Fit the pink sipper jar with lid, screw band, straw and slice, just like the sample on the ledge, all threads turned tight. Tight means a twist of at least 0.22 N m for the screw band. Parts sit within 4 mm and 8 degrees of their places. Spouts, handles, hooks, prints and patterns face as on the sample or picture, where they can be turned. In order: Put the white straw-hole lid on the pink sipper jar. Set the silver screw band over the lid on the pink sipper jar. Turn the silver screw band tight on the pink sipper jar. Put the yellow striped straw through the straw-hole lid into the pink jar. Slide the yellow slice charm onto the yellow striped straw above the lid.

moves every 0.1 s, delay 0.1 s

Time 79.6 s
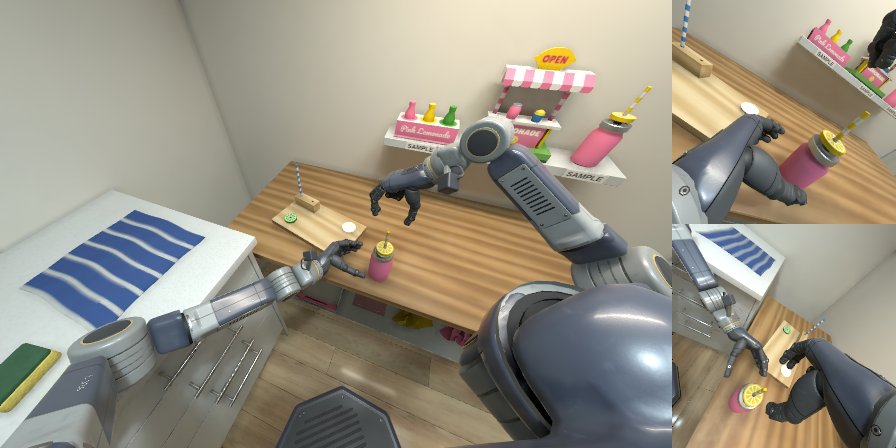C547 R533594346498600496413500550061t515508624i524585626m506585625r490540566l479539559e611577293 L516639345594535501501500400092t515507624i521399626m504400625r488399622l472400604e410604273 E481547

hold
hold
hold
L500499499
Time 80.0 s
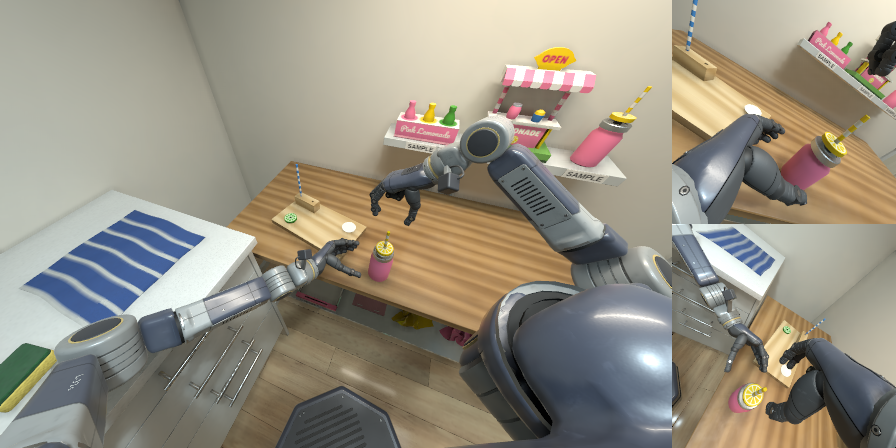C547 R533594346498600496413500550061t515508624i524585626m506585625r490540566l479539559e611577292 L514638345594535501501500400092t515507624i521399626m504400625r488399622l472400604e407601273 E481547

hold
hold
hold
hold
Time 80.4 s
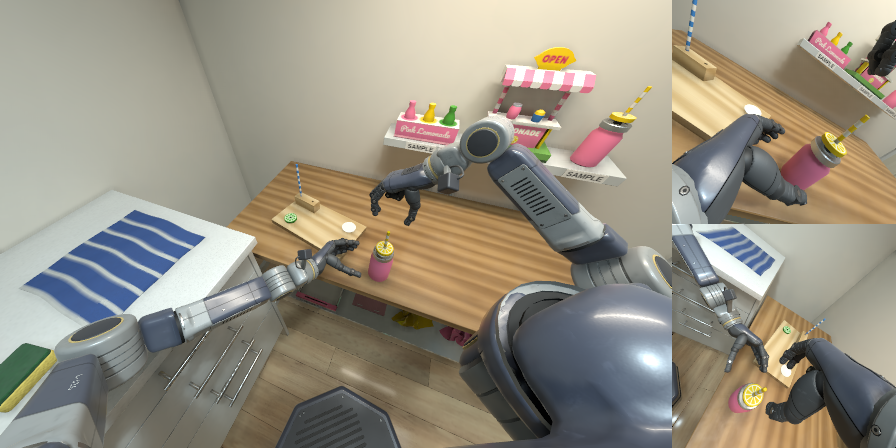C547 R533594346498600496413500550061t515508624i524585626m506585625r490540566l479539559e611577293 L514638345594535501501500400092t515507624i521399626m504400625r488399622l472400604e408601273 E481547

hold
hold
hold
hold
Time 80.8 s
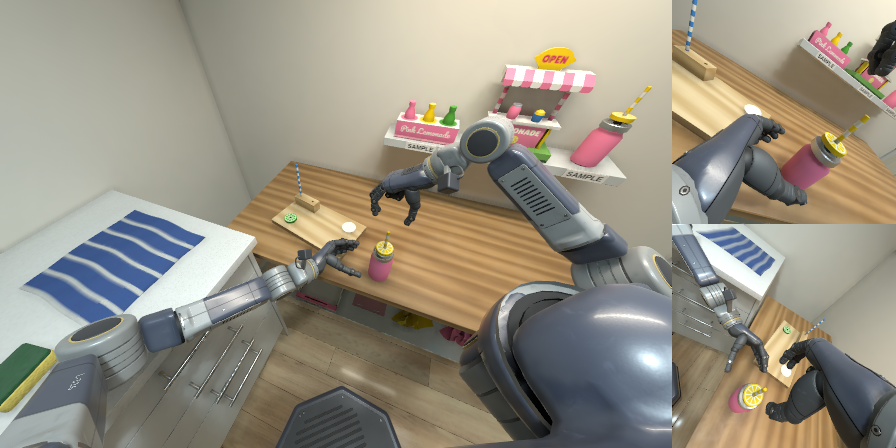C547 R533594346498600496413500550061t515508624i524585626m506585625r490540566l479539559e611577293 L514638345594535501501500400092t515507624i521399626m504400625r488399622l472400604e408601273 E481547

done
